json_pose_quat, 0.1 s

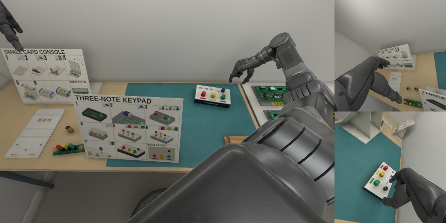R 314 -681 152, 0 0 -100, 70 71 0, 32, tips 15 14 125, 15 79 126, 7 44 74, -10 40 66, -21 40 59. L 605 54 465, 0 1 -100, -100 0 0, 96, tips 15 12 123, 21 -106 124, 4 -106 125, -13 -107 122, -28 -104 102. Base. Head -35 52. Camera 61 -55 644, 49 -35 -80, -57 -82 0
{"right": {"position": [0.314, -0.681, 0.152], "rotation": [0.002, 0.379, 0.926, -0.001], "gripper": 0.032, "thumb": [0.015, 0.014, 0.125], "index": [0.015, 0.079, 0.126], "middle": [0.007, 0.044, 0.074], "ring": [-0.010, 0.040, 0.066], "little": [-0.021, 0.040, 0.059]}, "left": {"position": [0.605, 0.054, 0.465], "rotation": [0.003, -0.707, 0.707, 0.002], "gripper": 0.096, "thumb": [0.015, 0.012, 0.123], "index": [0.021, -0.106, 0.124], "middle": [0.004, -0.106, 0.125], "ring": [-0.013, -0.107, 0.122], "little": [-0.028, -0.104, 0.102]}, "base": [0.000, 0.000, 0.000], "head": [-0.612, 0.912]}

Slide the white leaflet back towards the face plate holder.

{"right": {"position": [0.310, -0.676, 0.158], "rotation": [0.006, 0.379, 0.925, -0.002], "ring": [-0.010, 0.040, 0.065], "little": [-0.021, 0.039, 0.059]}, "left": {"position": [0.600, 0.061, 0.467], "rotation": [0.002, -0.707, 0.707, -0.001]}, "base": [-0.011, 0.030, -0.086]}
